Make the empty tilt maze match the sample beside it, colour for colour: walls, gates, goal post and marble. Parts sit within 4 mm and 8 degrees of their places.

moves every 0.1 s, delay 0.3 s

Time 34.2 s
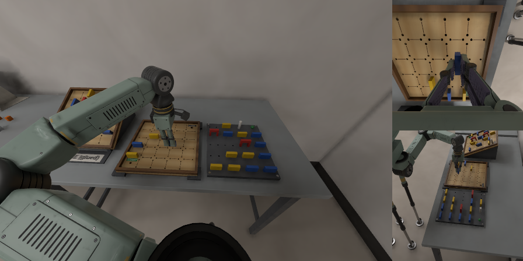C541 R472597345501600500494500400011e419554274

R469511494
R482514497
R493513499
R499508500
hold
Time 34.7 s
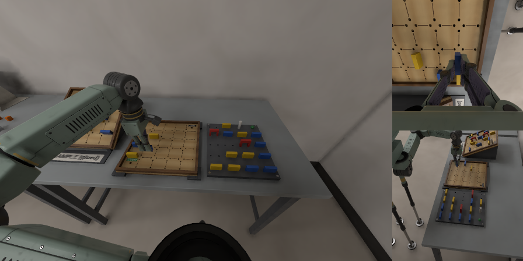C541 R450600341501600500494500400011e416555258

hold
hold
R501507500
R500514500
R500516500
R500512500
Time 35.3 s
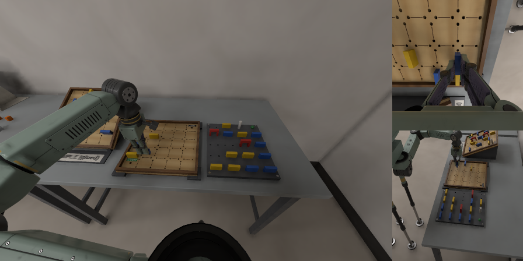C541 R448604340501600500494500400011e415556257

R500509500
R500508500
R500506500
hold
hold
